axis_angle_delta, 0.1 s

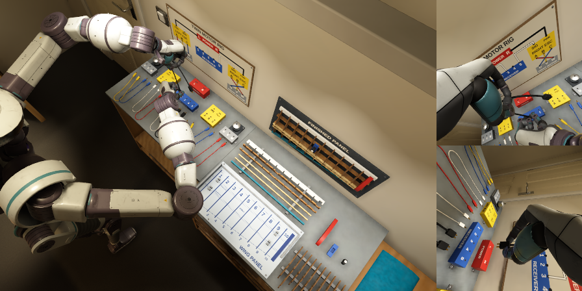R 789 -34 174, 73 0 -68, 7 99 8, 3, tips 22 43 153, 24 75 155, 8 56 79. L 792 -50 373, 0 0 -100, -100 0 0, 0, tips 24 -49 134, 27 -66 136, 9 -56 78. Base. Camera 286 -821 1421, 30 31 -90, 70 -71 -1

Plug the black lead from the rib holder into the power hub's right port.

right position: 1.3 0.0 -0.6; rotation: 0.69 -0.66 0.30 0.8; gripper: 0.0; thumb: 0.1 0.9 -0.3; index: 0.1 -0.9 -0.2; middle: 0.0 0.0 0.0
left position: 0.8 -0.2 -1.0; rotation: -0.31 0.95 0.00 1.5; thumb: 0.2 -1.5 -0.9; index: 0.3 1.5 -0.9; middle: 0.0 0.0 0.0
base: 0.0 0.0 0.0
